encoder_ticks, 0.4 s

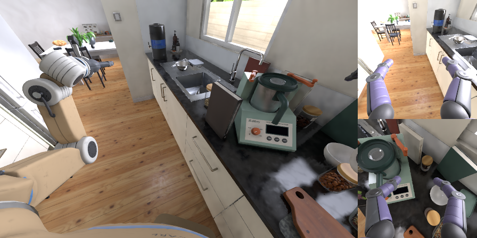R joints 72 16 14 80 0 -107 78, 597 -479 390, 69 -14 -71, -19 -98 0, 71, tips 0 -45 146, 0 43 147. L joints 41 21 21 120 -48 -90 140, 527 499 379, 84 48 -26, 50 -87 0, 110, tips 0 63 146, 0 -63 147. Torso joints 586. Base. Head 14 43. Camera 100 20 561, 70 18 -69, 25 -97 0
2868,2230,2202,2953,2053,827,2937,71,0,-45,146,0,43,147,2515,2290,2281,3417,1500,1022,3643,110,0,63,146,0,-63,147,586,0,0,2048,2211,2538

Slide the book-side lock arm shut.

2866,2229,2203,2957,2053,825,2936,72,0,-45,146,0,43,147,2516,2287,2284,3419,1499,1020,3640,110,0,64,146,0,-63,147,586,25,2,2161,2209,2538
